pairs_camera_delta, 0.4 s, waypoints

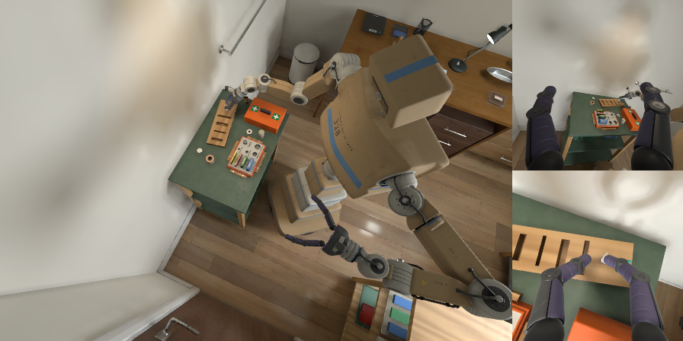R -174 -392 1390, -61 23 76, 10 -93 36, 19, tips 0 -18 146, 0 17 146. L 143 149 730, -81 -53 24, 54 -84 -6, 126, tips 0 75 146, 0 -74 147. Base. Camera 2075, 4 -35 -94

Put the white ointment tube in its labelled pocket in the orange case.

R: position x=-6 y=-14 z=+15 rotation rx=+0.0 ry=+2.1 rz=+7.1 grip=-1 thumb thumb_x=+0 thumb_y=+1 thumb_z=+0 index index_x=+0 index_y=-1 index_z=+0 | L: position x=+0 y=+1 z=+0 rotation rx=+0.0 ry=+0.0 rz=+0.0 | base forward=+0 left=+0 turn_left=+0.1
